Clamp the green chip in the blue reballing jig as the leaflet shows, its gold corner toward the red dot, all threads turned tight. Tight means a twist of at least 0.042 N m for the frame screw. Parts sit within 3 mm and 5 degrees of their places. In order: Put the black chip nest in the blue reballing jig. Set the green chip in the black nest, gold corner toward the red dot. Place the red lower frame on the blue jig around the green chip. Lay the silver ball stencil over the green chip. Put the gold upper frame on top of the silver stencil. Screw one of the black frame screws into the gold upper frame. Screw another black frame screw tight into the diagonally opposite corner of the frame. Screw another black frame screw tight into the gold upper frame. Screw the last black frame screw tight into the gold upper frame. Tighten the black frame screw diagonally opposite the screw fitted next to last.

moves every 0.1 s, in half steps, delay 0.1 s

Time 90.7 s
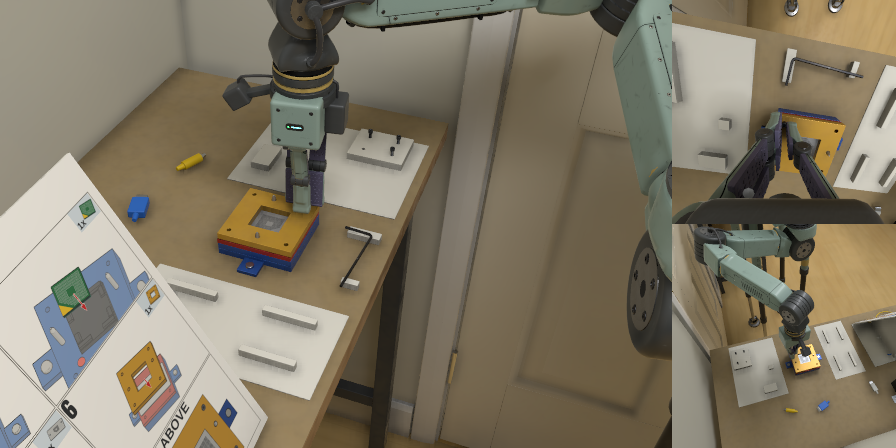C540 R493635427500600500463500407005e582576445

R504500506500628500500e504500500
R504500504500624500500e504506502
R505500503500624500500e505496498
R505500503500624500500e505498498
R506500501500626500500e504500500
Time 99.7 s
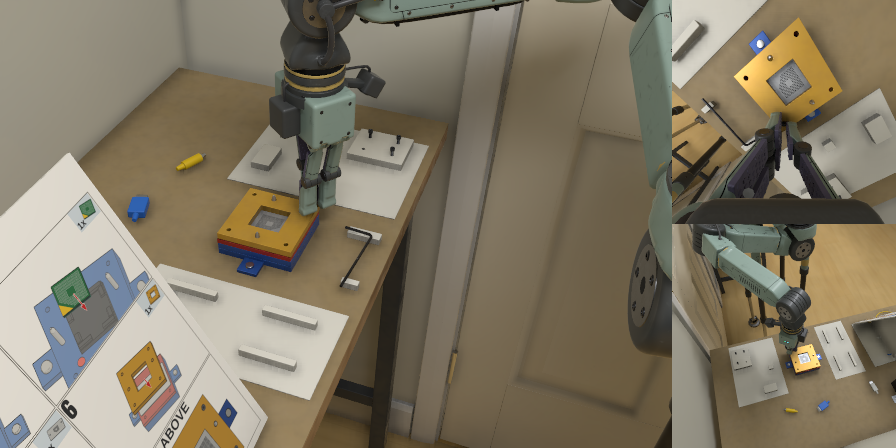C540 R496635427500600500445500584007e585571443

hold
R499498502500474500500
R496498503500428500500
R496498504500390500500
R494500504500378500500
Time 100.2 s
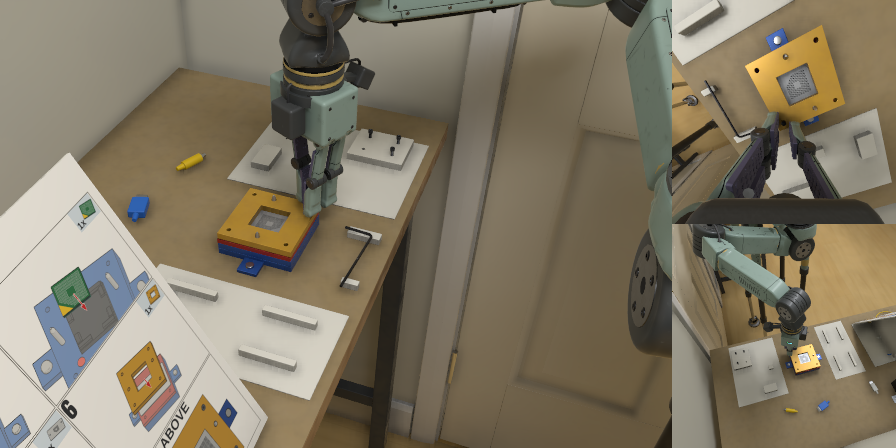C540 R495634428500600500416500554013e584575445

R492500503500374500500e486546515
R493500501501376498500
R494500499500374500500
R495500497500374500500
R496500496500374500500
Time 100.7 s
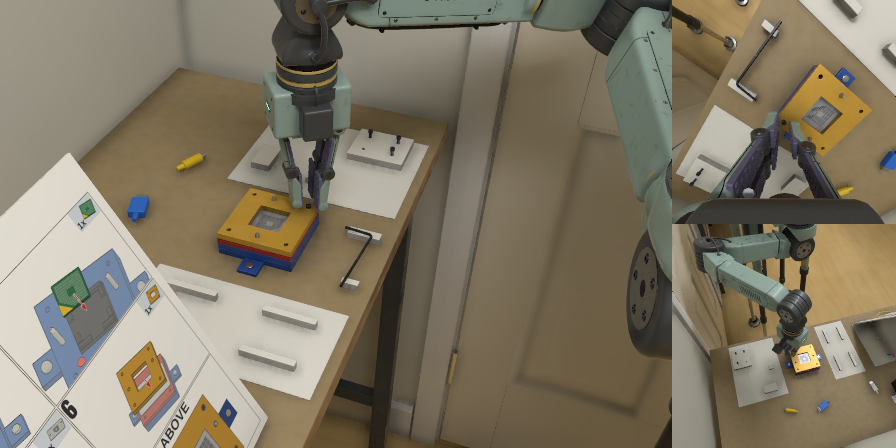C540 R494634428500600500409500458013e582583448

R495500493500376500500
R496500494500376500500e493504501
R496502494500376500500
R501500494502378501500e501494498
R501500494500378500500e501492498
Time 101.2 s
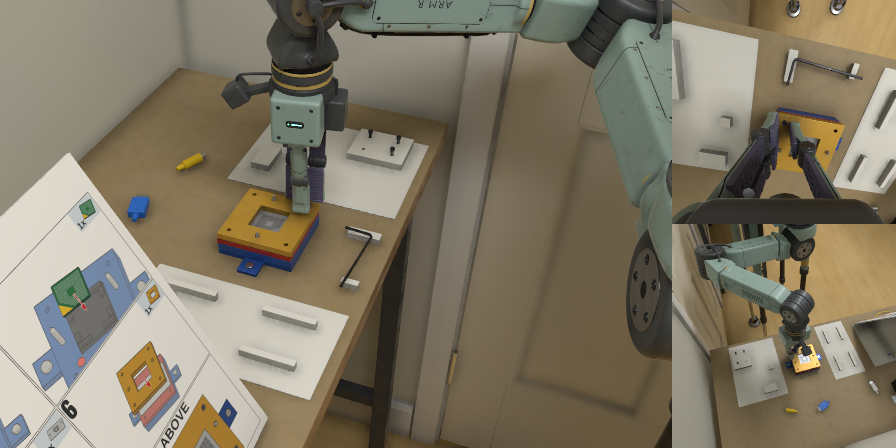C540 R493634426500600500507500400013e579588449

R503500495500376500500
R503500495500374500500e504498500
R505502494500374500500e507496499
R506498496500372500500e502506501
R506500496498374499500e504500500
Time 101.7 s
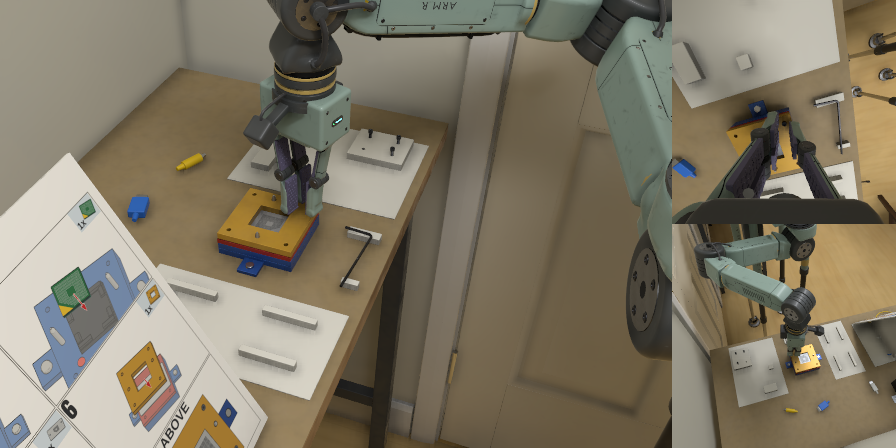C540 R494634425500600500592500461013e580588449

R507502499500376500500e507496499
R508500502500376500500e504502500
R505500503500374500500e507498499
R504502504500378500500
R504502504500376500500e506504501
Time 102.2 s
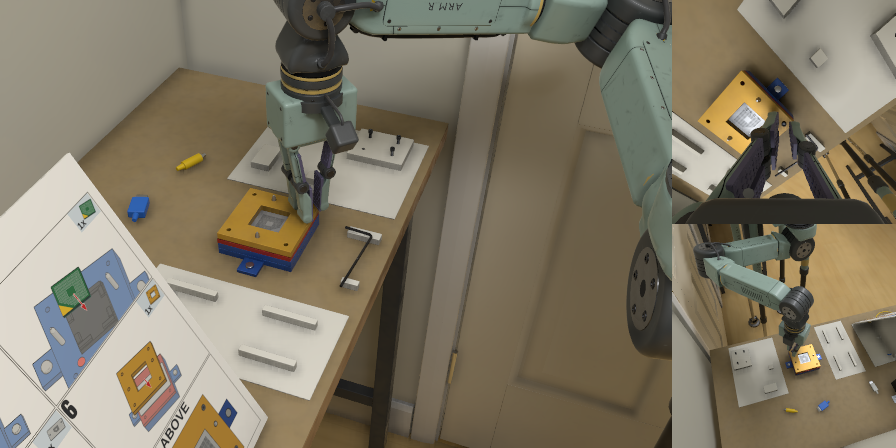C540 R495634426500600500583500555013e582588449

R504502504500376500500e507496499
R504500506500376500500
R502500505500402500487
R498500504500448500500
R500500500
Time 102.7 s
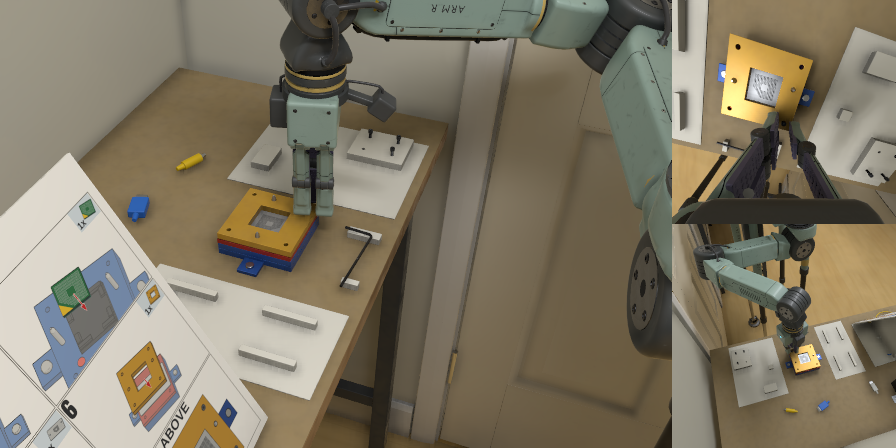C540 R496635427500600500500500600010e582590449

R501500498500498500500
hold
hold
hold
hold
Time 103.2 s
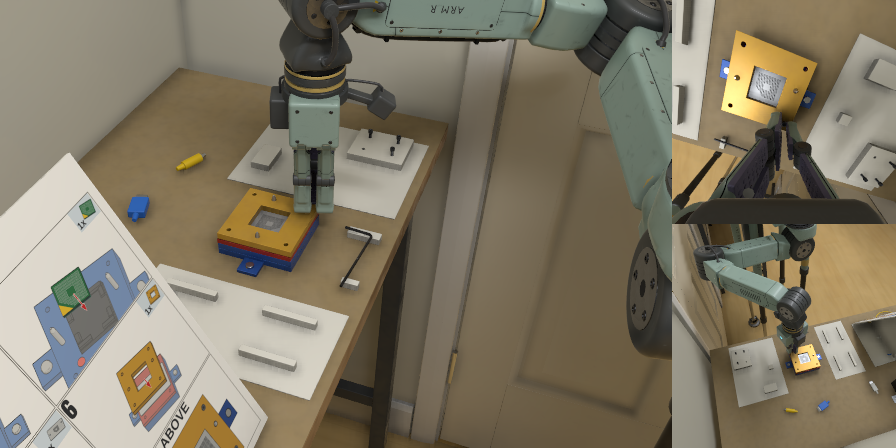C540 R496635427500600500499500600005e582591449

R500500500501526498500
R500500496501574498500
R498500495500610500500e506462492
R498500495500622500500
R496500496500626500500
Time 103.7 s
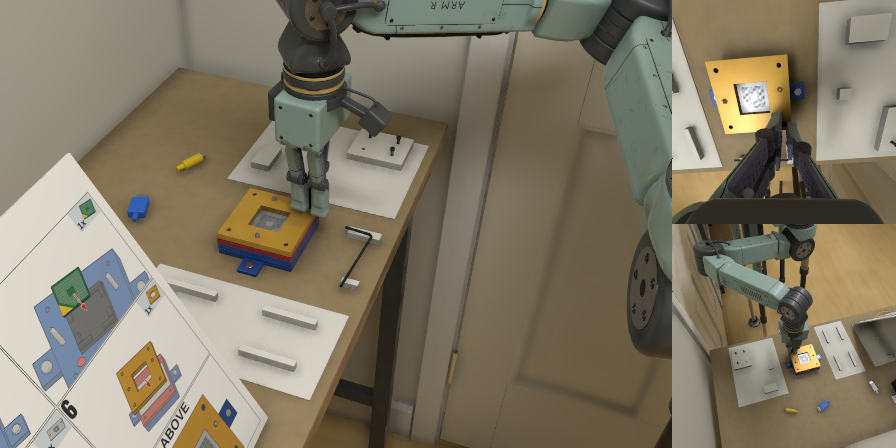C540 R496635426500600500551500586005e583587449

R496500496500624500500
R495500497500624500500
R494500499500626500500
R493500501500626500500e496484496
R493500501500624500500
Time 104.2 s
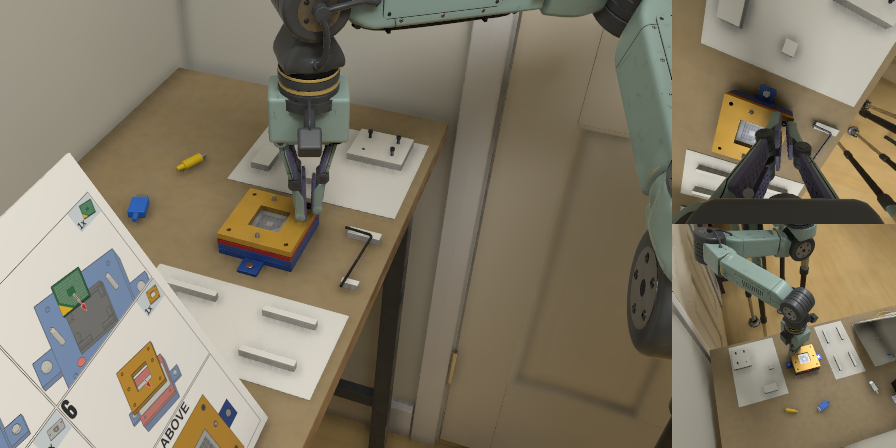C540 R494635425500600500600500494005e583576446

R494500504500624500500e495504502
R494500504502624501500e498498499
R495500506502626501500e497504501
R496500507502628501500e500500500
R498500508500624500500e501508503
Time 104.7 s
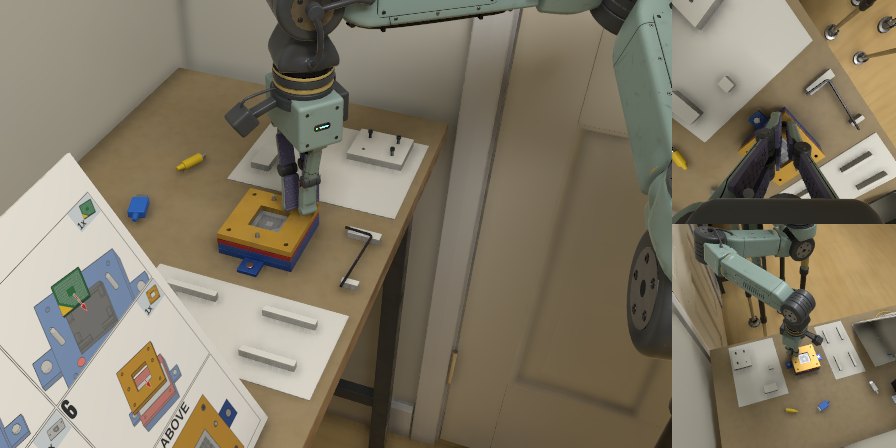C540 R493635426500600500540500408005e582575445

R499500506500624500500e502502501
R501500507502624501500e504488496
R501500507502626501500e504498500
R504500506500624500500e504500500
R504500504500626500500e503510504
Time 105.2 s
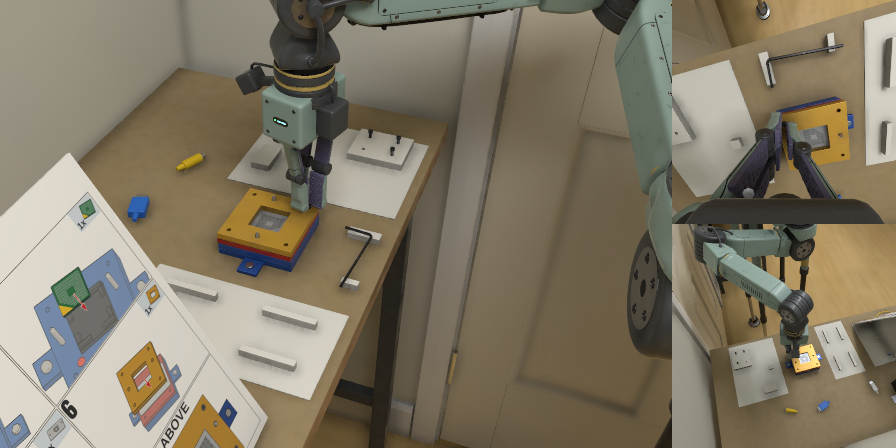C540 R493635428500600500428500431005e582576446

R504500504500622500500e505498498
R505500503500624500500e504504500
R506500501500624500500e505498498
R506500501501624498500e505494498
R505500498501626498500e503496499
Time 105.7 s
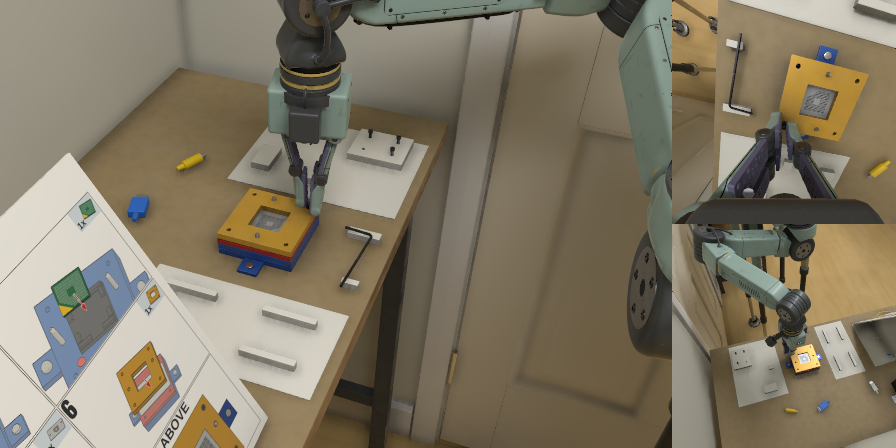C540 R495635428500600500405500532005e584576445

R505500498500626500500
R504500497500600500500e506480492
R503500499500552500500
hold
hold
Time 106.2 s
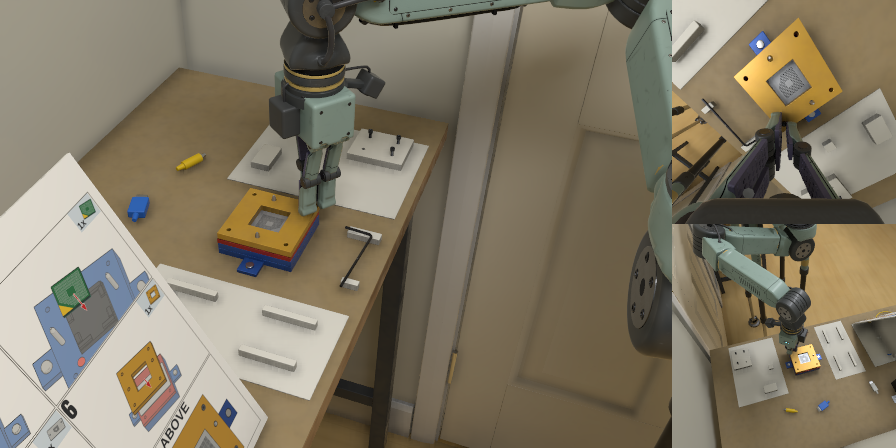C540 R496635427500600500446500584005e585573444

hold
R500500500500500500510
R500500500501500498507
hold
R500500500500498500500
R501490503500492500500
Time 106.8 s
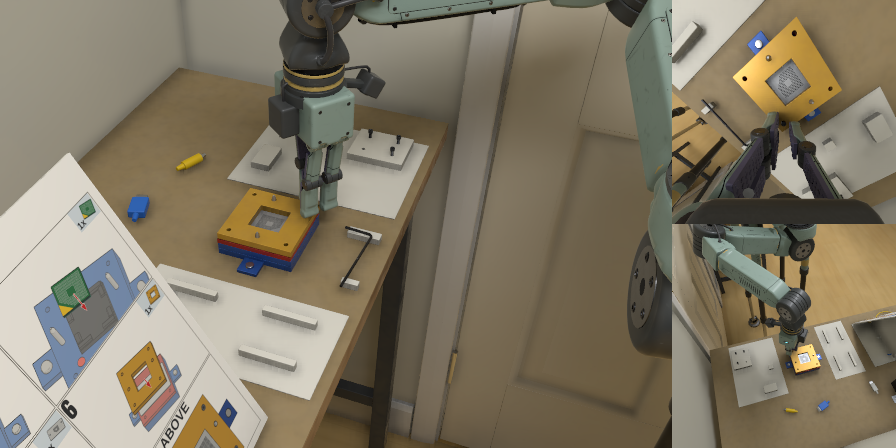C540 R496635427500600500447500585013e585573444

R504476504500478500500
R513470515500452500500
R526480533500422500500
R537490547500400500504
R542498555500390500500e543554512
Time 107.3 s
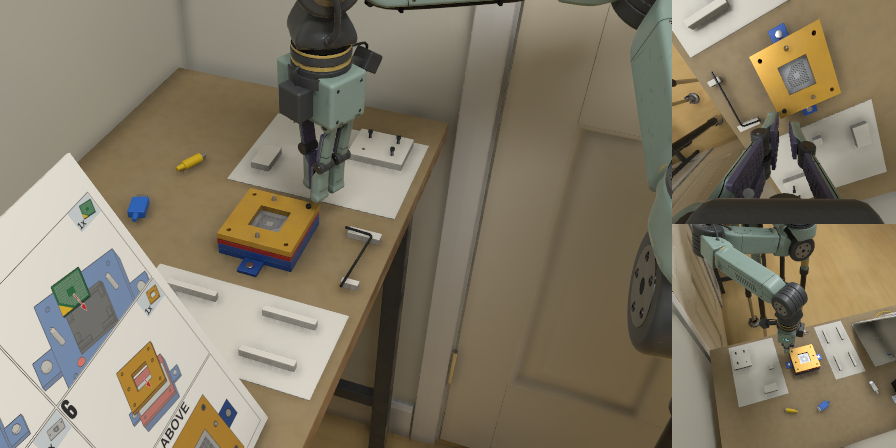C540 R498630431500600500423500563013e588574445

R542500555500388500500
R542502555501388498500e537534503
R541502552501390498500e539506493
R541500552500390500500e539508493
R541500552500390500500e539496488
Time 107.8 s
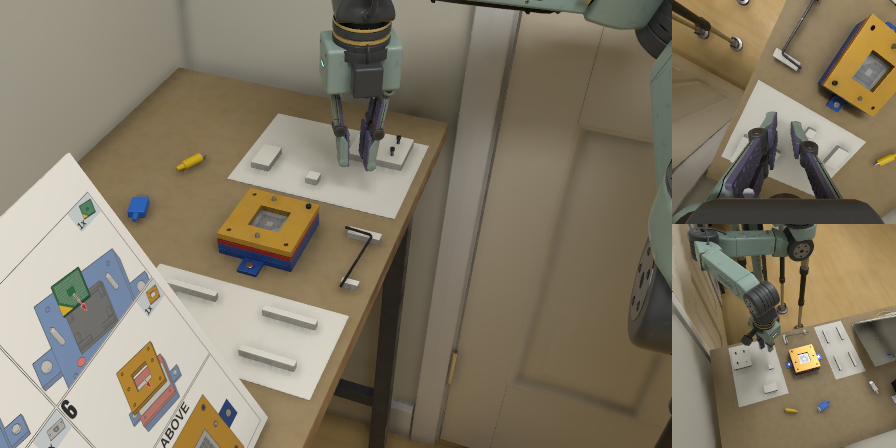C540 R510630446500600500408500462017e601584445

R541500552500390500500e536504491
R539502551503392499500e535498488
R538508548502398501500e530502490
R530512538500420500500e523508494
R521516526500450500500
